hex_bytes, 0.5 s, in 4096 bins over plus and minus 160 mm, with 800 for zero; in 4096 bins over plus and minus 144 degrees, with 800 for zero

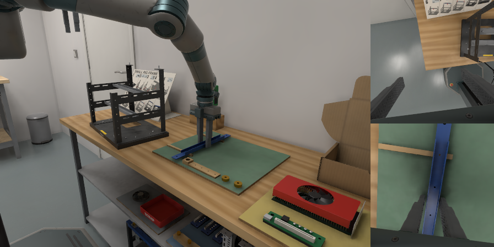R 79 391 924, 0 100 0, 70 0 -72, 33. L -632 -88 1422, 0 100 0, 70 0 -71, 128. Base. Camera 1219, 0 31 95, 100 0 0

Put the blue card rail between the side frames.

7ED7D16888007FE80BFFF800800800800800800000800800800
